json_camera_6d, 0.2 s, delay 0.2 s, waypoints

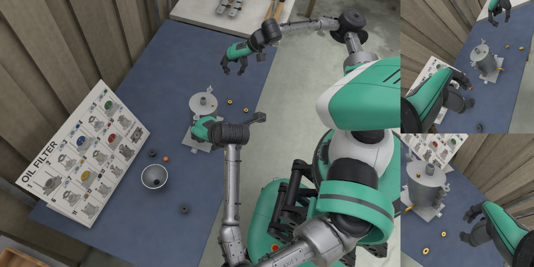R 130 -239 1128, 0 53 85, -98 -19 12, 28, tips 15 25 124, 24 68 125, 6 69 125, -10 40 66, -22 39 59. L 29 25 885, -2 54 84, 51 73 -46, 28, tips 15 -25 124, 23 -68 125, 6 -68 125, -10 -40 66, -21 -39 60. Base. Camera 1810, -1 -52 -85
{"right": {"position": [0.130, -0.239, 1.128], "rotation": [-0.222, 0.825, -0.519, -0.975, -0.186, 0.122], "gripper": 0.028, "thumb": [0.015, 0.025, 0.124], "index": [0.024, 0.068, 0.125], "middle": [0.006, 0.069, 0.125], "ring": [-0.010, 0.040, 0.066], "little": [-0.022, 0.039, 0.059]}, "left": {"position": [0.029, 0.025, 0.885], "rotation": [0.859, -0.423, 0.288, 0.511, 0.727, -0.458], "gripper": 0.028, "thumb": [0.015, -0.025, 0.124], "index": [0.023, -0.068, 0.125], "middle": [0.006, -0.068, 0.125], "ring": [-0.010, -0.040, 0.066], "little": [-0.021, -0.039, 0.060]}, "base": [0.000, 0.000, 0.000]}

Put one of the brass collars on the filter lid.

{"right": {"position": [0.130, -0.239, 1.128], "rotation": [-0.232, 0.825, -0.515, -0.973, -0.191, 0.133], "gripper": 0.027, "thumb": [0.015, 0.026, 0.125], "index": [0.024, 0.068, 0.125], "middle": [0.006, 0.068, 0.125], "ring": [-0.010, 0.041, 0.065], "little": [-0.021, 0.040, 0.059]}, "left": {"position": [0.108, -0.061, 1.014], "rotation": [0.848, -0.441, 0.293, 0.529, 0.721, -0.447], "gripper": 0.028, "thumb": [0.015, -0.025, 0.124], "index": [0.023, -0.068, 0.125], "middle": [0.006, -0.068, 0.125], "ring": [-0.010, -0.040, 0.066], "little": [-0.021, -0.039, 0.059]}, "base": [0.000, 0.000, 0.001]}
